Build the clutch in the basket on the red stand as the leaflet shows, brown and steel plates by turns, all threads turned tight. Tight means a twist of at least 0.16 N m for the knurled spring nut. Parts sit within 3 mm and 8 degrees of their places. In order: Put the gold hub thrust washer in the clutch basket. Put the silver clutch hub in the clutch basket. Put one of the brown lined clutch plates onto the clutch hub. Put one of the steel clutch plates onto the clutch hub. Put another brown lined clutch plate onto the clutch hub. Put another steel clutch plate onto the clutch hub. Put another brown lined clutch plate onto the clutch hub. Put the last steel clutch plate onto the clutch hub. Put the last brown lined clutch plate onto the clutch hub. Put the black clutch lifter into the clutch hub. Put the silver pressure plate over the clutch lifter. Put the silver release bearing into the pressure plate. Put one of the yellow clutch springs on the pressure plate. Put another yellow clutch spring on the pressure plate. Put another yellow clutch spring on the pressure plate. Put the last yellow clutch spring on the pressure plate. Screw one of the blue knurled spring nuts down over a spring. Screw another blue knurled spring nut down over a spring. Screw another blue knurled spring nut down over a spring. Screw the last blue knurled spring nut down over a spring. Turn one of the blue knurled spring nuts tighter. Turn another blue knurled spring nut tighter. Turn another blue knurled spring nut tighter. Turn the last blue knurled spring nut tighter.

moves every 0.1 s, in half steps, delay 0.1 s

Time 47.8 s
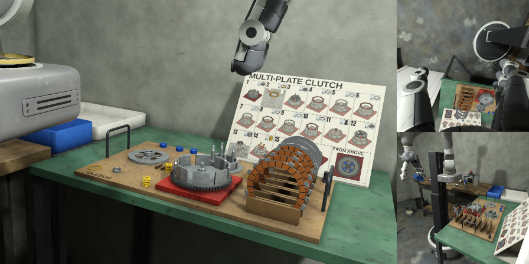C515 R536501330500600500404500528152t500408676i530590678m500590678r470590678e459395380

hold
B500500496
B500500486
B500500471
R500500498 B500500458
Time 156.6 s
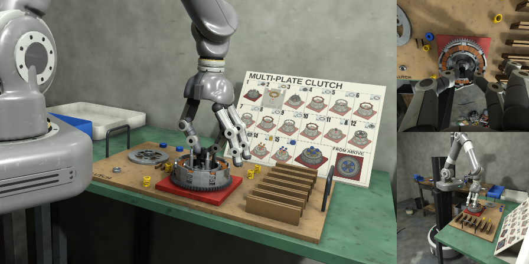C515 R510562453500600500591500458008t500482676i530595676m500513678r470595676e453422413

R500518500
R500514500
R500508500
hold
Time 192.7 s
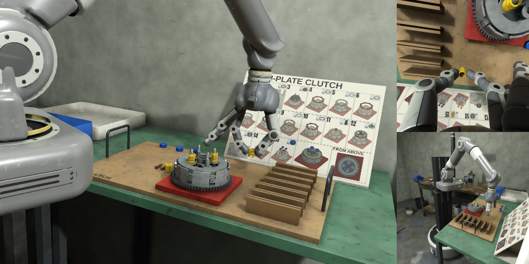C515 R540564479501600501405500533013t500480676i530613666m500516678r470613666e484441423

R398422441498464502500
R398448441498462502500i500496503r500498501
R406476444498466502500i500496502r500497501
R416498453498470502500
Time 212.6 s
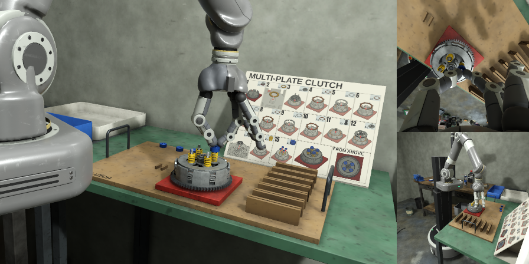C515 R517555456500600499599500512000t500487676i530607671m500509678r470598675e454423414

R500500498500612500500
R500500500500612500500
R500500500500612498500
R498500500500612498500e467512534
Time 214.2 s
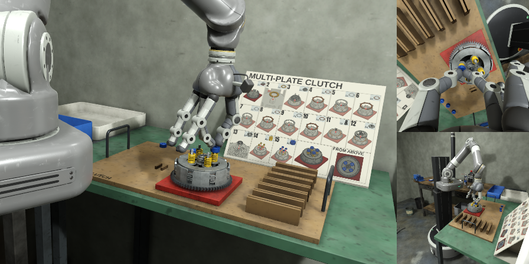C515 R515556455500600499416500445000t500488676i530607671m500510679r470598675e432436437

R502496502500490500500t500507497i500505497m500489494r500506496
R502496500500450500500t500501499i500509493m500497497r500517489
R504496497500410500500t500497500i500515488m500503499r500519488
R504496497500390500500i500512490m500503500r500516489
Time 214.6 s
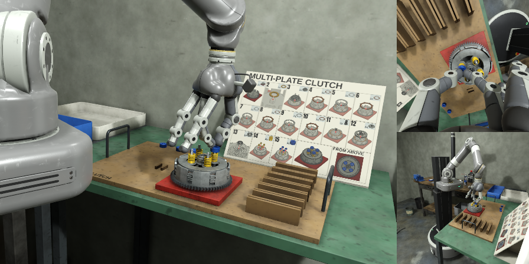C515 R515556455500600499426499433000t500488676i530610669m500510678r470604672e434434435

R504498499500386500500t500496501i500510491m500504501r500513490
R502500500500388500500t500498500
R504500499500388500500t500499500m500501500
R504500499500388500500
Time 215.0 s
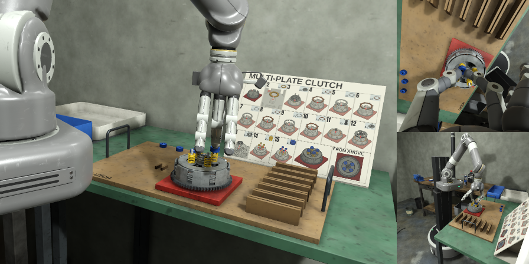C515 R516555455500600499502499400006t500485676i530623658m500513678r470623659e442427425

R502500502500388502500i500501500
R503500504500388502500
R502500502500390500500
R500500502500392500500
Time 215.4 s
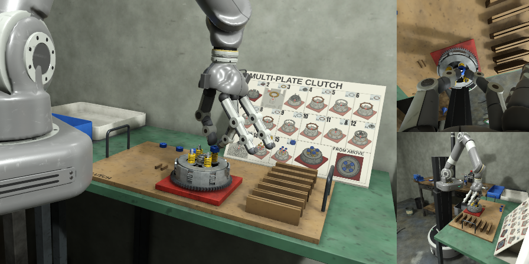C515 R517555456500600500578500437006t500484676i530626656m500513678r470624657e450424418

R500500502500394500500e516496485
R500500502500394500500
R499500504500392500500
R498500502500394500500
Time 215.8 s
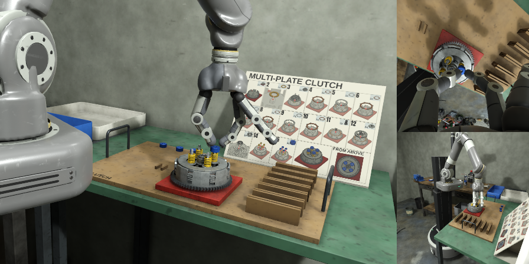C515 R517555456500600500599500514006t500484676i530625657m500513678r470624657e454423414

R498500502500394500500
R496500503498394500500
R496500501498394500500
R498500500500394502500
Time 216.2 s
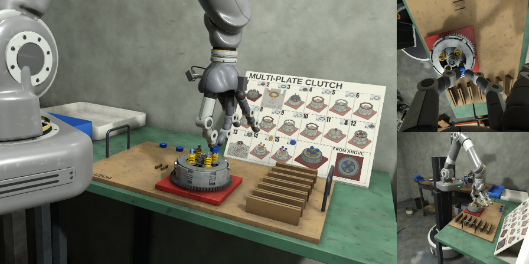C515 R517555457500600500557500582006t500484676i530625657m500513678r470624657e458422410

R498500500500394502500
R498500500500394500500
R496500499500394500500
R496500499500396500500
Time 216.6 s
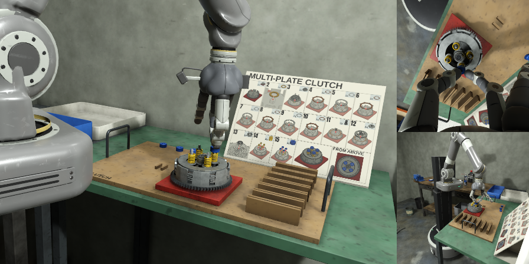C515 R516555457500600500479500598006t500484676i530625657m500513678r470624657e461421406

R497500496500398500500e507500491
R498500498500398500500
R498500498500398500500
R499500496500400500500
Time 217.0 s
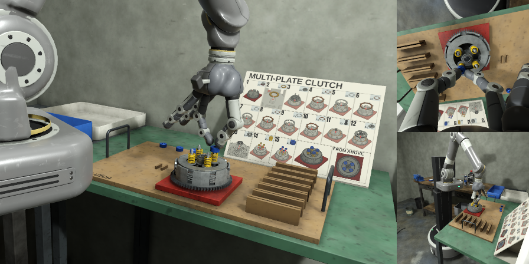C515 R515555456500600500415500553006t500484676i530625657m500513678r470624657e463421404

R501502496500398500500
R500502498500400500500
R500502498500434500500
R500500498500476500500
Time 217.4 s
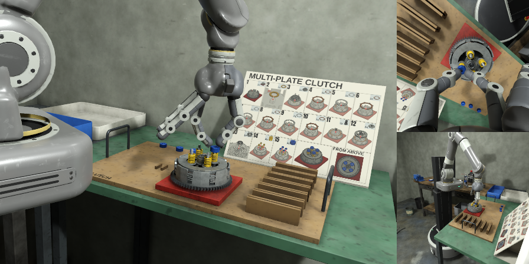C515 R515555456500600500404500472006t500485676i530625657m500513678r470624657e466421400

R500500500
hold
Rt500502500m500498500
Rt500504500m500495500
Rt500504500
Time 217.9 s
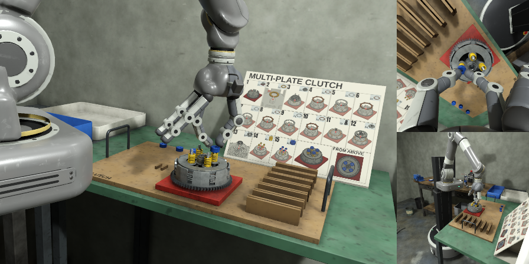C515 R515555456500600500405500468005t500485676i530625657m500513678r470624657e466421400

Rt500505500m500495500
R500502500500502500500t500501500m500499500
R500502500500534500500t500503498i500498501m500493497r500499501
R498502502500576502500t500506496i500494505m500488494r500495504
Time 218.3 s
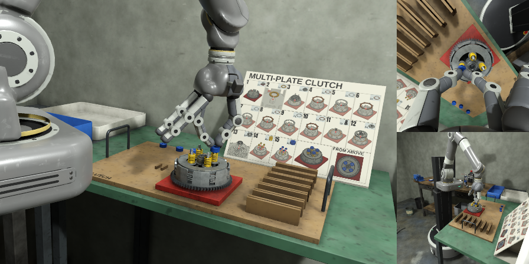C515 R515555456501600500405501469000t500488676i530625657m500510679r470624657e466421400

R498502502500598500500t500509496i500492506m500485493r500491508
R501502504500602500500t500509496i500492506
R501500504500602500500i500492506r500492506
R502500502500602500500i500492505r500492506e485502521
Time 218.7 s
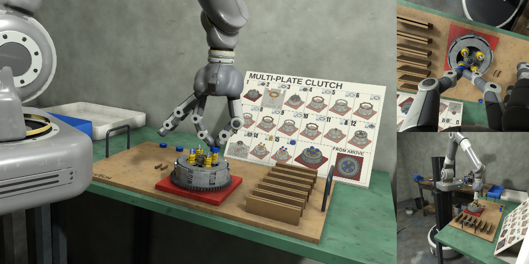C515 R515555456501600500406500534000t500487676i530617663m500509678r470617663e464421402

R502500502500602500500i500492505r500492506
R502500502500604500500i500492505r500492505
R502500502500606500500i500492505r500496502
R502500500500608500500i500492505
